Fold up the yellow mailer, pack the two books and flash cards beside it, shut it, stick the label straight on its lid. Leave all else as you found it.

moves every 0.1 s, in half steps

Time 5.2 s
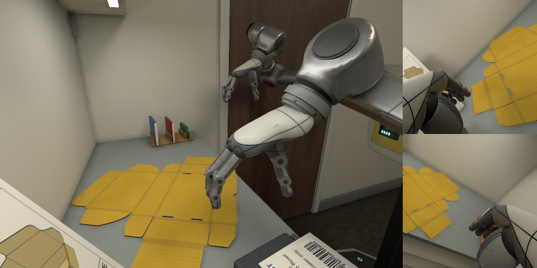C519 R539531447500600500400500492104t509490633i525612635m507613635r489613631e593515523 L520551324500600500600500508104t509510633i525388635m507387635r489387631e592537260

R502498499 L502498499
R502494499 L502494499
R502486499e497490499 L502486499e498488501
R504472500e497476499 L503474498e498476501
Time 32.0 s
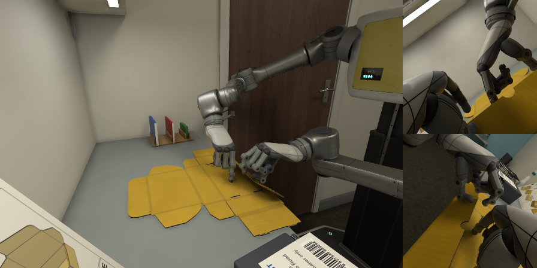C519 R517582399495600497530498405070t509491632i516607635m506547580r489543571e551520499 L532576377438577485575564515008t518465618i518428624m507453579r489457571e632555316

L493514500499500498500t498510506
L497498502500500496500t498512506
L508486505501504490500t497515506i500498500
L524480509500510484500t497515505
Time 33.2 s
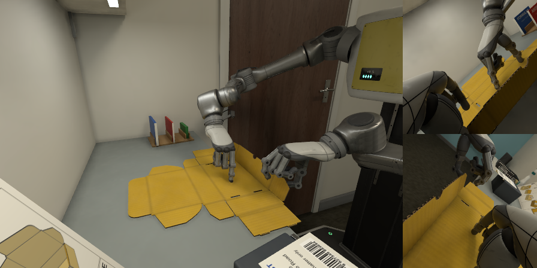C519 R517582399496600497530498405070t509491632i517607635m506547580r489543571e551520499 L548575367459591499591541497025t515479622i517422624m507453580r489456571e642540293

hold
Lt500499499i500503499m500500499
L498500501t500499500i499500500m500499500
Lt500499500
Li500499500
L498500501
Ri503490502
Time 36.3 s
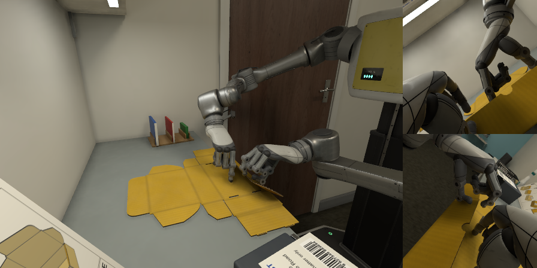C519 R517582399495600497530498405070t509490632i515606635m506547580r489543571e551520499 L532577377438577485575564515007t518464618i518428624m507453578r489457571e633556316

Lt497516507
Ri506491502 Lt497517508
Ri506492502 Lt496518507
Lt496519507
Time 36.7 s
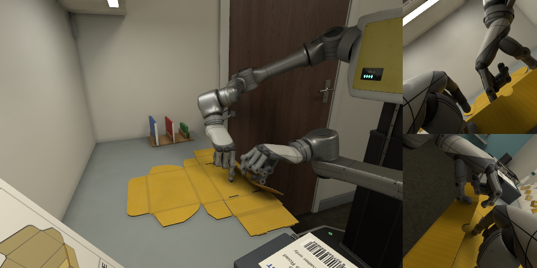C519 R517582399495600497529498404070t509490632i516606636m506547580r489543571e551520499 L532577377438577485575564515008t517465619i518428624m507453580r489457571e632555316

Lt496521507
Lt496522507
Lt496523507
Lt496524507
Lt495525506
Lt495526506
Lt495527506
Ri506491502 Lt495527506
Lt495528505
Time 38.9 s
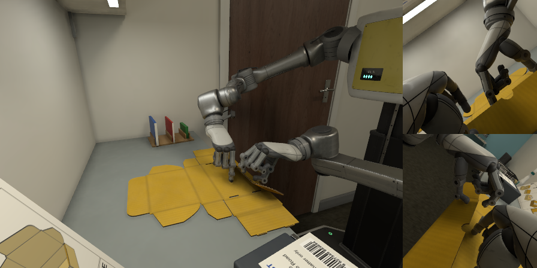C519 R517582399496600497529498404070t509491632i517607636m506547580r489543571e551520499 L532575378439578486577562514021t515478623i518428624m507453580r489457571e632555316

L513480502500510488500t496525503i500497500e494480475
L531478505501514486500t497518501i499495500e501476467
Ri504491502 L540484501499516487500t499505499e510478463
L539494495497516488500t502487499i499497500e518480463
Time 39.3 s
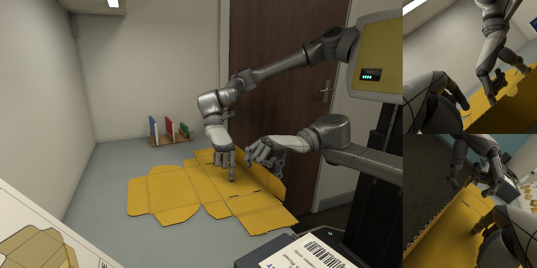C519 R517582399496600497529498404070t509491632i517607636m506547580r489543571e551520499 L538572378446584492584554506044t512498625i517423624m507453580r489457571e632551310

L535502488498514492500t503481498e522480463
L531508481498512492500t502487498
Ri503491502 L526510470501512490500t501493498
L523512458503510486500i500501500
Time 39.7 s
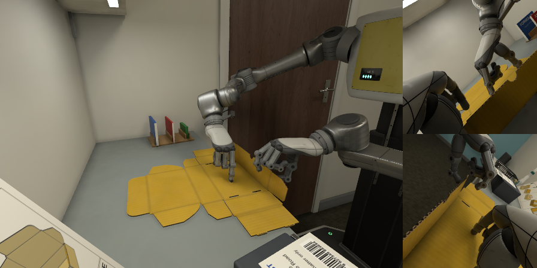C519 R517582399496600497529498404070t509491632i517607636m506547580r489543571e551520499 L545574373452587496588548498028t514481623i517422624m507453580r489457571e637546302

L522512451504510484500
L520510455502508485500t500497500e522456451
L512506474501506490500t501497500
Ri503491502 L505502492
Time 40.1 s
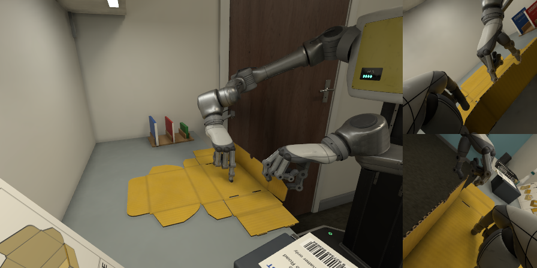C519 R517582399496600497529498404070t509491632i517607636m506547580r489543571e551520499 L549576366459591499591540494024t515478622i517422624m507453580r489457571e642539292

Li500502499
Lt500499500i500500499
Li500499500
hold
Ri503491502
hold
L493500497
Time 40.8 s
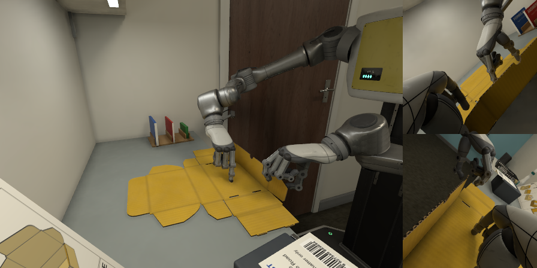C519 R517582399496600497529498404070t509491632i517607636m506547580r489543571e551520499 L548576366460591499591540494023t515477622i517422624m507453580r489457571e642539292

L474498488502498499500
L455494483501500497500t500499500i500501500
L444492492500506496500t500496499i500504499m500500499r500500499
L441494503500512493500t500492498i501508498m500500497r500500497
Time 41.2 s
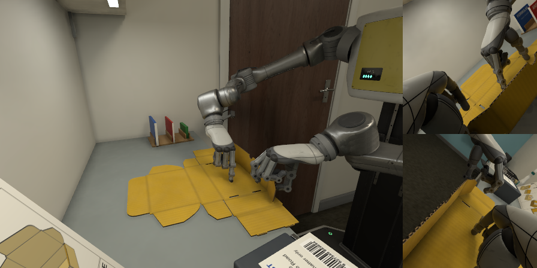C519 R517582399496600497529498404070t509491632i517607636m506547580r489543571e551520499 L539575364462593501592538492021t515476622i517425623m507452579r489457571e638536292

Ri502491502 L446496519498520489500t501486497i502512496m500500496r500500497e443456502
L458496531499526487500t501486497i502511496r500500497e438448503
L471494541498530485500t501486496i502511496m500500497r500500497e439444504
L483496545498530485500t499494498i500503499m500500497r500500497e443444507
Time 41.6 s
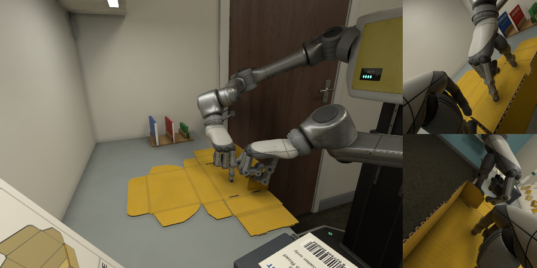C519 R517582399496600497530498405070t509491632i516606636m506547580r489543571e551520499 L531574371472596505592528473000t518461619i520439618m507453575r489456567e625526293

L495498538498526485500t499506503i499493505m500501504r500500504e455450504
L503498528497522488500t498508504i498492506m500500503e467460504
L506500525498520489500i499496504e473464502
L507500524499518491500t500500501i500501500m500500503e473462505
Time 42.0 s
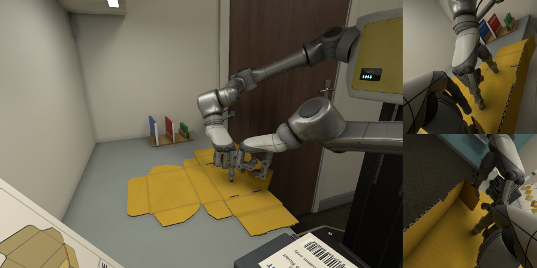C519 R517582399496600497530498405070t509491632i516606636m506547580r489543571e551520499 L532574378482598507588520458009t517467622i518432624m507453577r489457571e618516294

L509502523498520489500t500498500i500503499e473460505
L511502522495522489500t501493498i501507497m499500500r500500498
L511504522495522489500t501486496i502512495m500500497r500500497
Ri503491502 L514504522496518490500t501487496i502511495m500500496r500500497
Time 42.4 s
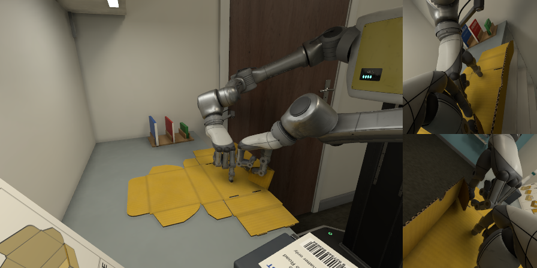C519 R517582399496600497530498405070t509491632i516606636m506547580r489543571e551520499 L534575382490599507582512444000t518458620i520441620m507453577r489456569e612508295

L519506524499512494500t501489497i502509497m500500497r500500497
L519502519501504497500t500494498i501505499m500500498
L503490498502492503500t499499500i500501501m500500501r501500500
L489480481502482508500t499505502i499495503m500500502r500500503
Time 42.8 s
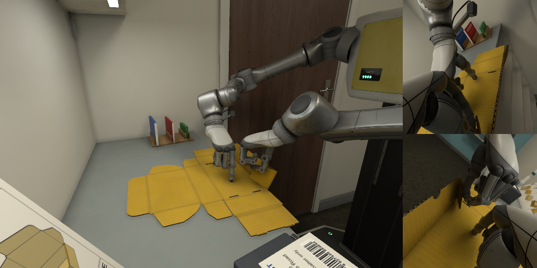C519 R517582399496600497530498405070t509491632i516607636m506547580r489543571e551520499 L536574384490599507582512445000t519456620i520443621m507454576r490456567e611507296

L481478472504478510500t498511502i498490503m500499504r500500505
L483470473505478511500t499506502i499494503m500500502
L495446473505476511500t499507501i499494501m500500502
L504436476503476512500t499505500i499495500m500500502e520496483
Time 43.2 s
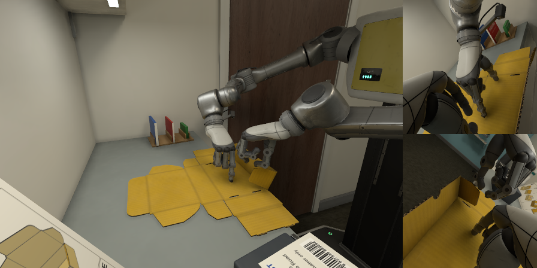C519 R517582399496600497530498405070t509491632i516606636m506547580r489543571e551520499 L534565378481598508589521460005t517465622i519434624m507453579r489456571e616511293

L504460488
L501488497499496503500
hold
hold
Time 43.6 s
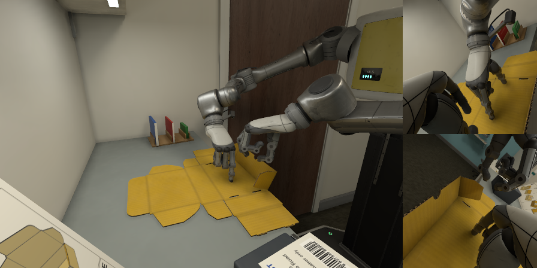C519 R517582399496600497530498405070t509491632i516606636m506547580r489543571e551520499 L534562377478597507590523464010t517468622i518430623m507453580r489456571e618510291

hold
hold
hold
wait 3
Re508526490
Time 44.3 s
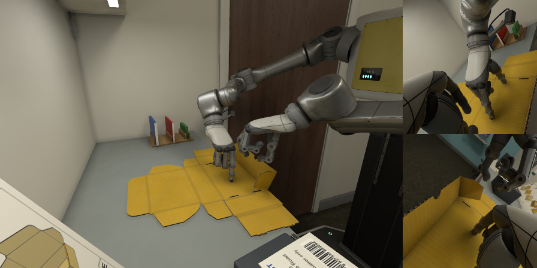C519 R517582399496600497530498405070t509491632i516607636m506547580r489543571e551520499 L534562377478597507590523464010t517468622i518430623m507453580r489456571e618510291

Re522554486
Ri504491502e534578479
Re541586471
Re544586464
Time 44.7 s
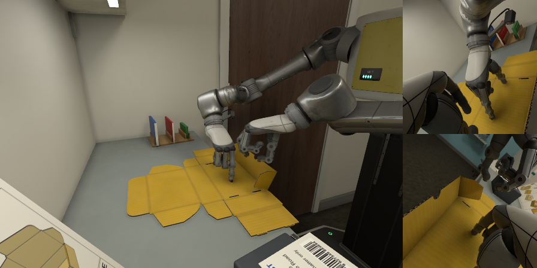C519 R517582399496600497530498405070t509491632i517606636m506547580r489543571e556532497 L534562377478597507590523464010t517468622i518430623m507453580r489456571e618510291

R507526503e546580456
Re546576449
Re543566448
R506526506i503492502
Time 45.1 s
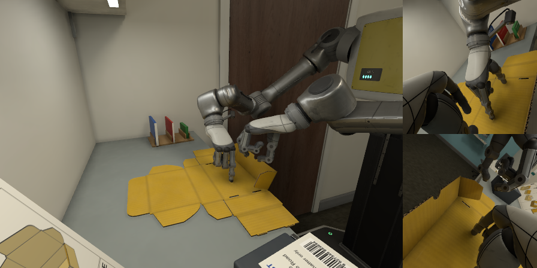C519 R517582399496600496530498405070t509490632i517606636m506547580r489543571e565547488 L534562377478597507590523464010t517468622i518430623m507453580r489456571e618510291

Re515518482
hold
hold
hold
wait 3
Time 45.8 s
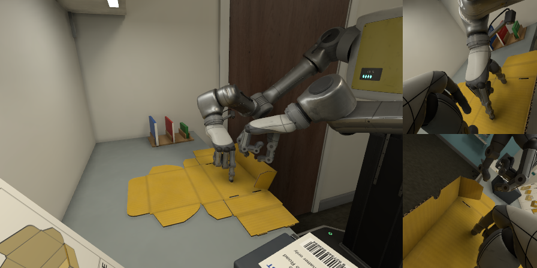C519 R517582399496600497530498405070t509491632i517606636m506547580r489543571e566548486 L534562377478597507590523464010t517468622i518430623m507453580r489456571e618510291

L485504479500514507500t500502500i500498500
L470508455498528513500
L466510444498534515500t499503500i499496500
L466512444498534515500i500498500
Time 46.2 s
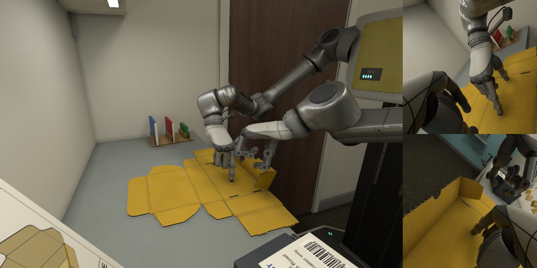C519 R517582399496600497530498405070t509491632i517606636m506547580r489543571e566548486 L529563370472596509581529449014t516470622i518428623m507453580r489456572e621507288

L465514446498534515500t499504500i499497500
Ri502491502 L463516447498534515500t500502500
L456526447497532511500t499504500i499496500
L449542447496530505500t500502500i500498500
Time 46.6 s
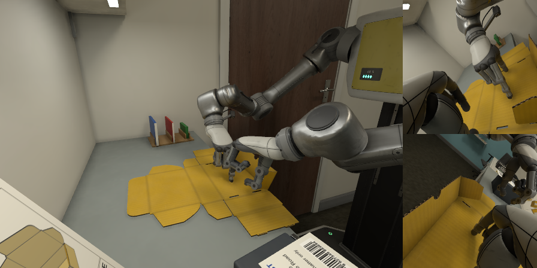C519 R517582399496600497530498405070t509491632i516606636m506547580r489543571e566548486 L521567359466593515563535430019t516474622i517424624m507453580r489456572e620499286

L441558449495526499500t499505500i499496500
Ri503492502 L441566457492520495500
L459560478493512497500i500497500
L483546503
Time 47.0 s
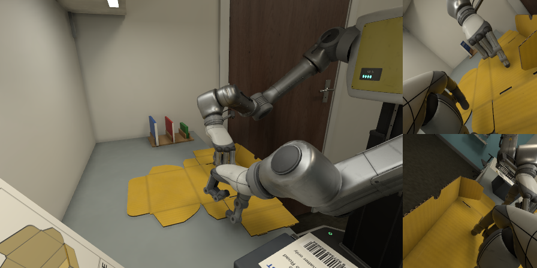C519 R517582399496600497530498405070t509491632i516606636m506547580r489543571e566548486 L509580350469594517551531420025t515478622i517420624m507453580r489456572e605493298

L497528518
L496508524
L496496521504500502500
L498488513508502505500
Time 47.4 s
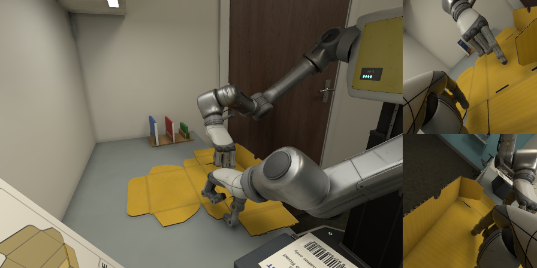C519 R517582399496600497530498405070t509491632i516606636m506547580r489543571e566548486 L508583353469594517551531420030t514482622i517420624m507453580r489456572e604497300

L501484509509502506500
Ri503493502 L499480510509502506500t501495500
L500480512511502507500t501493500
L500478512511502507500t502491500
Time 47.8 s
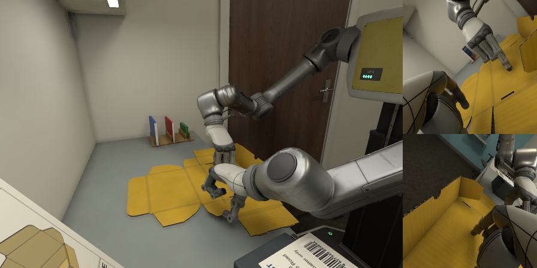C519 R517582399496600497530498405070t509491632i516606636m506547580r489543571e566548486 L508579354465591523548538421033t514486623i517420624m507453580r489456572e606498298

R505526504i503494501 L498478513511502507500t502489499
Ri503495501 L498478515512502509500t502487499
Ri503496501 L497478518514502508500t503486498
L498482515511502507500t503485498
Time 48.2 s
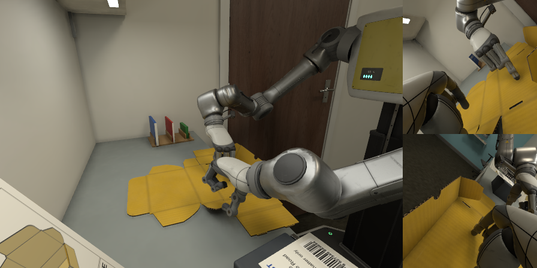C519 R517582399496600497530498405070t509490632i516606636m506547580r489543571e566548486 L508574355461587530545547424032t514485623i517420624m507453580r489456572e609500295

L503500498503500501500t503484498
L508522479494498494500
Ri503496501 L506532480489498490500
Ri503496501 L502532492487498489500
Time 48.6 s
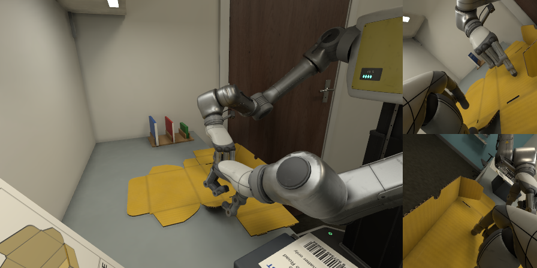C519 R517582399496600497530498405070t509491632i517606636m506547580r489543571e566548486 L509577352463589527547543423019t516471621i517420624m507453580r489456572e609499295

L500530500485496491500t500499500
L498528504485496491500t500501501
L495520519490498492500t500502501
Ri503495501 L490506537494498494500t500502501
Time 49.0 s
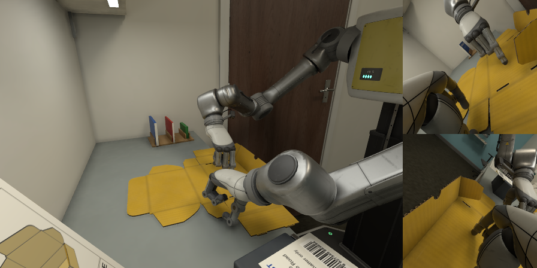C519 R517582399496600497530498405070t509491632i517606636m506547580r489543571e566548486 L509583352468593517551532420024t515476622i517420624m507453580r489456572e605497299

L489482544t500499500
L488462549t501496500i500502500
Ri503494502 L485456556504498502500t501489498i500504499m500500499r500500499
Ri503494502 L485462563507492503500t503478497i501509498m500500497r500500497
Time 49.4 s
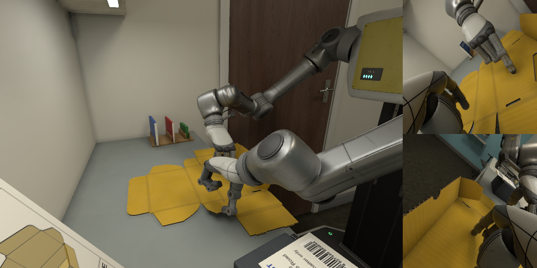C519 R517582399496600496530497405069t509490632i517604636m506547580r489543571e567548486 L506576358469594515552530420041t512495623i517422623m507453580r489456571e602493301

Ri503495501 L487478567513484506500t503474497i501508498m500500496r500500497
Ri501499500 L486494562518476510500t502480498i500502499r500500497
L484504538513470511500t500496499i500501500m500500497r500499497
Rt500502501 L485512533510468508500t498510502i499498502m500500504r500500503
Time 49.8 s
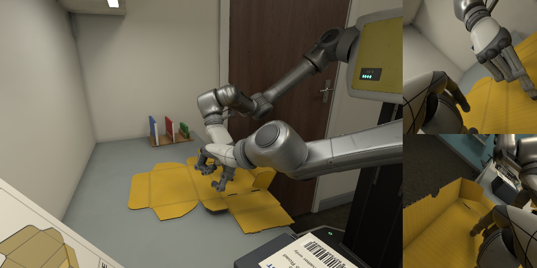C519 R517582400496600496530497405066t509493633i518602637m506547580r489543571e566548486 L502574370462591518561539432016t516472621i518428622m507453576r489456567e606509301

Ri500498501 L488526531511472510500t499506501i500500502
L491536524512478512500t500501501
Rt500502500 L494528513508486509500t501494500
L498512504
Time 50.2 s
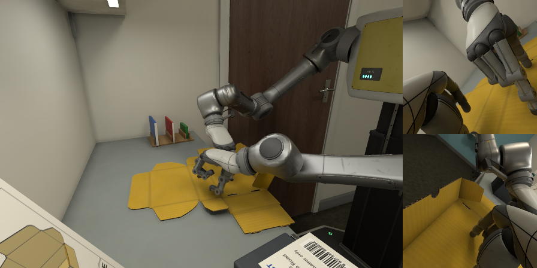C519 R517582400496600496530497405065t509492633i518601637m506547580r489543571e566548486 L500579376454587518569547445019t515476622i518427624m507453580r489456571e614533308

Ri500501499 Lt500499500i500501500
Ri500503499 Lt500495499i501507498m500500498r500500499
Ri499503499 Lt500498500i499500500m499500500r500500501
Ri499503499 Li499498500r500500501
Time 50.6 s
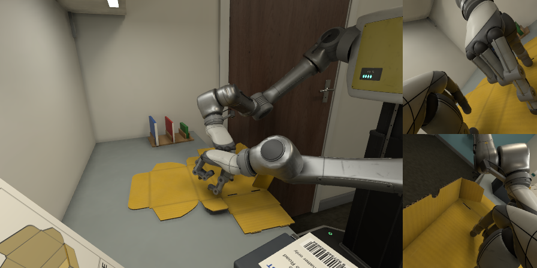C519 R517582400496600496530497405066t509493633i517602637m506547580r489543571e566548486 L500579376453587517569548445013t516471622i518431623m507453579r489456571e615534309

Ri499503499 Lm500500501
Ri499503499 Li500499500
Rt501506503i499498501 L499500498t500501500i500499500
R502504503 L500480493498504497500t499504500i499495500
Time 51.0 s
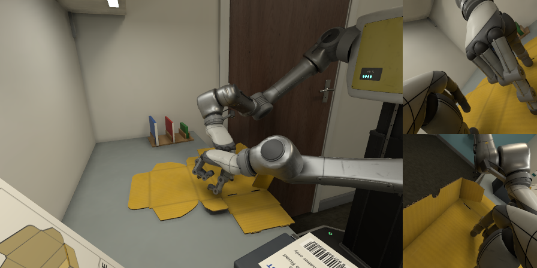C519 R517582400496600496531498405065t509493633i517602636m506547580r489543571e566548486 L500579376453587517569548445015t516471622i518427623m507453580r489456572e615534309

R501476506503502498500 L501456483494510494500t500501500i500499500
R500454516499510498500t501503500i500499499 L503444482493512493500t500503500i500497500
R503444531493520500500t500500499i500501499 L507444489493514493500t500501500i500499500
R502450550487528498500t501502498i500502498 L511448498493514493500t499505500i499495500
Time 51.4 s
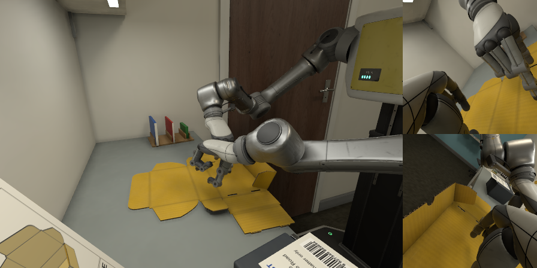C519 R517575403497600495524496403059t510499635i516601636m506547580r489543571e566548491 L500570372458589517566542438020t516475622i517424624m507453580r489456572e609516301

R500458561485532498500t501506499i500498499 L512456504493514493500t500501500i500499500
R497466565484536496500t502509499i500494499 L520470514489518490500t499504500i499497500
R495468561484536496500t501504500i500495500 L532482522485520483500t500501500i500499500
R500468561485536498500t501504499i500494499 L543492528481522481500t499504500i499496500
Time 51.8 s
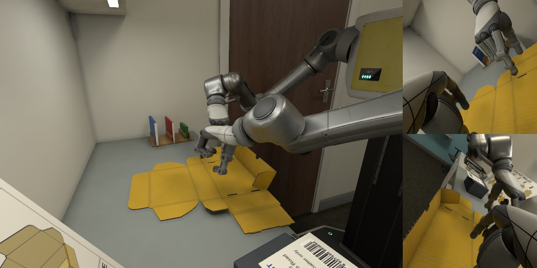C519 R516567415497599484498484401049t511506634i516597635m506547580r489543571e575552504 L505564375467593515560533427025t515478622i517420624m507453580r489456572e602494301

R505470558485536498500t501506495i500494496 L552500531480522479500t500501500i500499500
R512480551486536499500i500494495 L556504534479522478500t500504501i500497501
R521492539489536502500t501504495i500496495e563540518 L556506534478524476500i500499500r500500499
R529502529491536505500t501504495i500496495e571548506 L552516531480522479500t499504502i500496502
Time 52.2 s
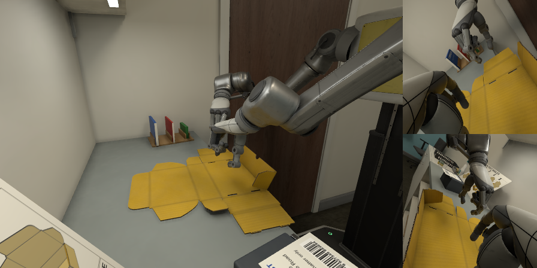C519 R518562426492597476473474407039t513513629i516589630m506547580r489543571e587558512 L516565382483598505550513414030t514481623i517418624m507453580r489456572e593468313

R535510523493538507500t501505495i500496495 L543530525482518483500t499503503i500498501
R540512515494538506500t501504496i500495495 L531560516488512488500t499504504i500495504
R542514514494538506500t501503497i500496497 L516588507494504494500t498510506i500494506
R541514513494536506500i500496498 L507588500t498508508i500492509
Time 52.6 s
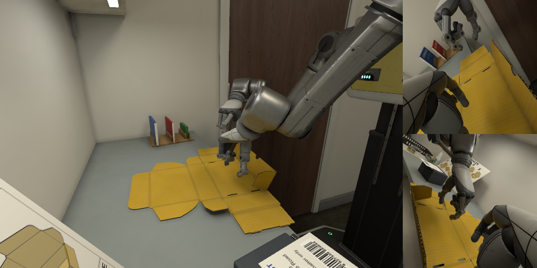C519 R525564431481595474449468420030t514518623i517582624m506547580r489543571e605569510 L522577385492600497543501410039t513487628i516411629m507453580r489456571e587467325

R542514514494536506500i500497500 L503562498t498510505i500491506
R539516514493538507500t500502500i500497500e600542446 L503532501t499507502i500490503
R531522512494538509500t500503500i500497500e598538433 Lt498509501i500488501
R504546502498528504500t500504500e574526445 Lt498516500i501484501
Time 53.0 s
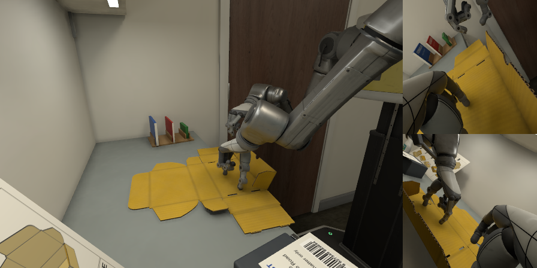C519 R533567434469592475431460439026t515520622i517579623m506547580r489543571e626577501 L522582386491600497543501410048t511493634i516406636m507453580r489456571e586472325

R480572494499514503500i500499500e544514464 Lt497519498i502478496
R477560493501506502500t500499500 Lt497520497i500491498
R491526494t500502499i501496499m500500499r500500499 Lt498512496
Rt500505499i501494498m500500496r500500497 Li501501501
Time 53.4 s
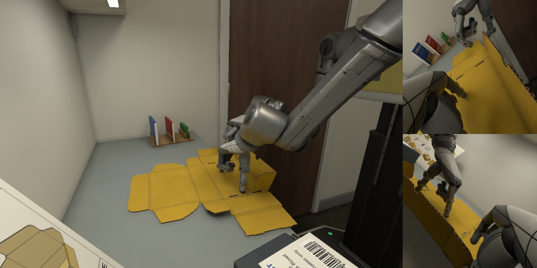C519 R529578434466591477428460444024t515522622i517577623m506547580r489543571e633579496 L522583386492600496543500410073t509508633i516385633m507453580r489456571e585472326

Rt500507499i501494498r500500497
Rt500500501i499503501m500500502r500500501 Lt499505499i501502501
Rm500500502 Lt499504500
Rm500500502 Lt500502500i502502501
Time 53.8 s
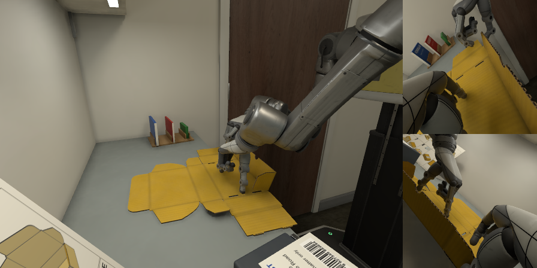C519 R529578434466591477428459444021t515525622i517576623m507547579r489543570e633579496 L522583386491600496543501410073t509509633i516386634m507453580r489456571e585472326

R499500494m500500501r500500501
Ri500501500 Li502503501
hold
Lt499506498i502504502
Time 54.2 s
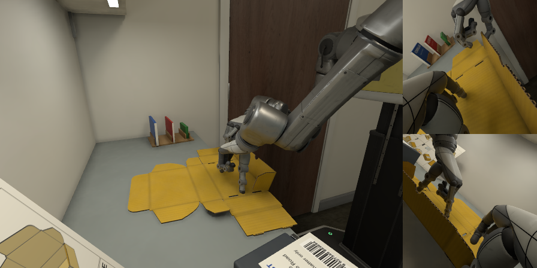C519 R529578433466591477428460444023t515523622i517578623m507547580r489543571e633579495 L522583386491600496543500410071t509507634i516385633m507453580r489456571e585472326

Lt499507498i502505502
R499496498
R489486493500504500500 Lt499507498i502506502
R476478487501508497500t500502500i500499500e462498488
